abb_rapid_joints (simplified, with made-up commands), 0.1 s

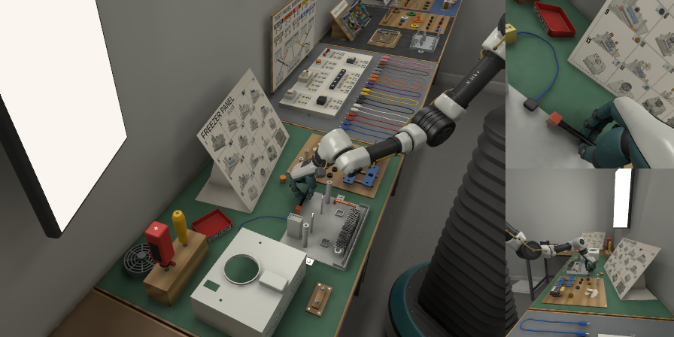R joints 29 11 64 -14 -75 55, 548 -389 18, -7 12 -99, 54 -83 -14, 9, tips 15 35 125, 24 58 126, 6 59 125, -10 40 66, -21 39 60. Torso joints 448. Base. Camera 1183 322 927, -41 -65 -64, -83 55 -3
MoveAbsJ [29.2,10.9,63.7,-13.9,-75.3,54.7], v10, fine, tool0;
g_MoveTo 9.2;
Set_thumb [15.3,34.6,124.7];
Set_index [23.8,58.5,125.8];
Set_middle [6.2,59.2,125.2];
Set_ring [-10.4,40.1,66.0];
Set_little [-21.0,39.0,59.7];
Set_torso [448.1];
Set_base [0.0,0.0,0.0];

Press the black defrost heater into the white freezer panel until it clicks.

g_MoveTo 0.0;
Set_thumb [15.3,38.3,124.7];
Set_index [23.8,54.9,125.8];
Set_middle [6.2,54.2,125.3];
Set_ring [-10.5,40.2,66.1];
Set_little [-21.4,39.1,59.9];
Set_base [0.0,-0.1,0.0];
